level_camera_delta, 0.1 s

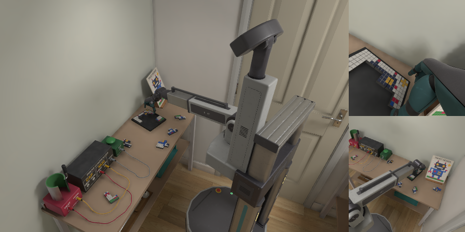R -185 1182 1586, -2 100 1, -76 -2 65, 55, tips 15 -4 122, 15 98 120, 7 36 85, -8 31 76, -18 32 68. Base. Camera 1227, 0 62 79, 100 -1 0

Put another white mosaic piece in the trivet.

R500483500500500500499t500500500i500501500m499500502r500501502l500501502 B500500500
